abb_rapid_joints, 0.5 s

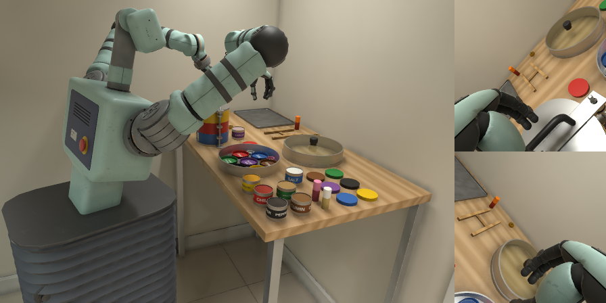R joints 141 59 -99 105 117 -93 114, 547 -97 231, 0 0 -100, 98 -21 0, 30, tips 13 18 105, 20 61 106, 6 60 105. L joints 142 72 -108 114 117 -70 74, 517 138 194, -10 3 -99, -96 26 11, 38, tips 12 -14 104, 20 -64 105, 6 -65 105. Torso joints 150. Base. Camera -264 -929 503, 58 72 -38, 79 -62 3
T_ROB_R: MoveAbsJ [141.2,58.7,-99.2,105.1,117.5,-93.4,114.4], vmax, fine, tool0;
T_ROB_R: g_MoveTo 29.6;
T_ROB_R: Set_thumb [12.7,18.0,104.6];
T_ROB_R: Set_index [19.9,60.5,105.9];
T_ROB_R: Set_middle [5.7,59.9,104.9];
T_ROB_L: MoveAbsJ [142.4,72.0,-107.8,113.9,117.5,-70.1,73.5], vmax, fine, tool0;
T_ROB_L: g_MoveTo 37.8;
T_ROB_L: Set_thumb [12.2,-14.2,104.2];
T_ROB_L: Set_index [20.1,-64.3,105.3];
T_ROB_L: Set_middle [5.7,-64.8,105.5];
Set_torso [150.1];
Set_base [0.0,0.0,0.0];

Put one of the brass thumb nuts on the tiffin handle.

T_ROB_R: MoveAbsJ [141.2,58.6,-99.2,105.0,117.4,-93.4,114.3], vmax, fine, tool0;
T_ROB_R: g_MoveTo 29.7;
T_ROB_R: Set_thumb [12.8,18.1,104.6];
T_ROB_R: Set_index [20.3,61.0,105.9];
T_ROB_R: Set_middle [5.8,59.9,104.8];
T_ROB_L: MoveAbsJ [142.4,72.9,-104.3,108.2,123.9,-72.8,63.1], vmax, fine, tool0;
T_ROB_L: g_MoveTo 38.3;
T_ROB_L: Set_thumb [12.4,-13.6,103.8];
T_ROB_L: Set_index [20.1,-64.4,105.3];
T_ROB_L: Set_middle [5.6,-64.4,105.3];
Set_base [-0.2,0.0,0.0];
